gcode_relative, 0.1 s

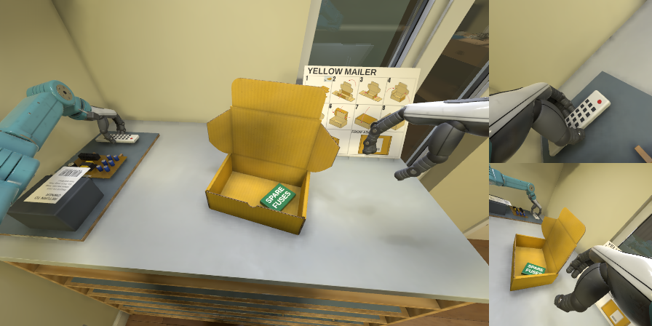R 467 -160 1096, -3 25 -97, 75 65 14, 48, tips 15 15 124, 21 78 125, 4 78 125. L 608 624 917, 0 0 -100, -99 -14 0, 34, tips 15 -21 124, 21 -70 125, 4 -70 126. Base. Head 14 43. Camera 170 21 1314, 71 18 -68, 25 -97 0

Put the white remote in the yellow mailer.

T2 G91 G1 X0.2 Y0.3 Z10.3 A0.0 B0.0 C0.0 S19.3
